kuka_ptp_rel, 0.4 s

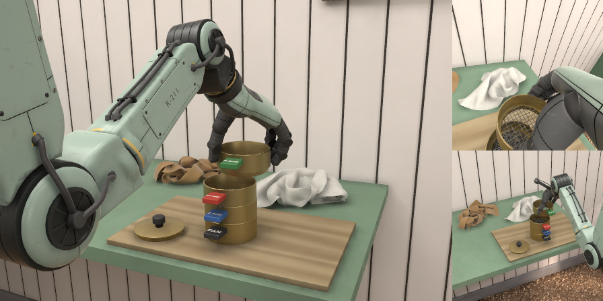R joints 3 3 118 -9 -79 48, 620 -32 183, 29 30 -91, 71 -70 0, 97, tips 20 0 149, 27 115 149, 5 117 150, -16 111 146. Torso joints 748. Camera -140 -343 397, 88 40 -25, 41 -91 -2

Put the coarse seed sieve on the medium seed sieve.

PTP_REL {A1 -5.31, A2 -1.89, A3 0.22, A4 -6.91, A5 -0.28, A6 9.02}
GRIP(82.3)
